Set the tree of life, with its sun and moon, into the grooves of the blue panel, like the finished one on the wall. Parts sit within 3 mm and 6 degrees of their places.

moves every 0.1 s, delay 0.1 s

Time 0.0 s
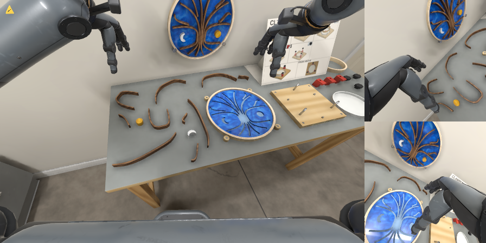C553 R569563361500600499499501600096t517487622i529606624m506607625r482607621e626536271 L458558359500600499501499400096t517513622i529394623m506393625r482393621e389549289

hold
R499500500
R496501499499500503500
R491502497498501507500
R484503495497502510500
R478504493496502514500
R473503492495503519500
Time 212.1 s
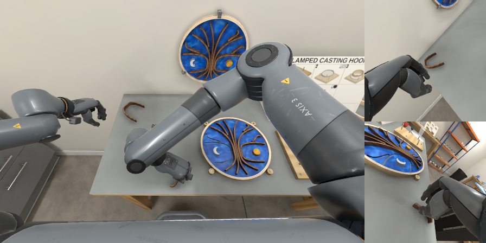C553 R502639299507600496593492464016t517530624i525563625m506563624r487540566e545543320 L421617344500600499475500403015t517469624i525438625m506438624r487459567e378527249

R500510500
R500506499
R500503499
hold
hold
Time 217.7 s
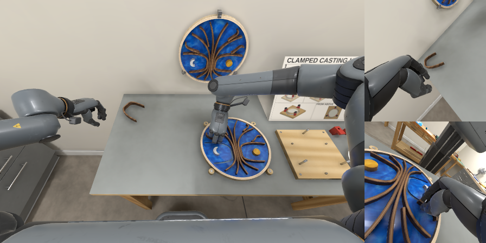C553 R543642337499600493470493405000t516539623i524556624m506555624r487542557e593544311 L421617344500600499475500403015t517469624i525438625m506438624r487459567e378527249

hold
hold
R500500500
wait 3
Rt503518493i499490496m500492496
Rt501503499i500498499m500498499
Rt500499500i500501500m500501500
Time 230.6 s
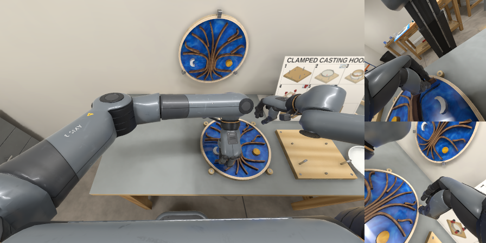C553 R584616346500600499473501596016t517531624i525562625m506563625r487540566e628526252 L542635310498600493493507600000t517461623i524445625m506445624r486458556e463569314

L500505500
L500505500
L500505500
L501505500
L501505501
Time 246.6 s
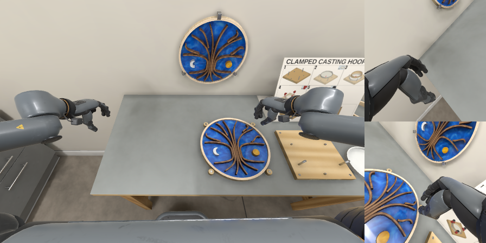C553 R584618346500600499473501596016t517531624i525562625m506563625r487540566e628526253 L421618345501600499475500403060t517492624i527415625m506415625r487460566e378528250

done
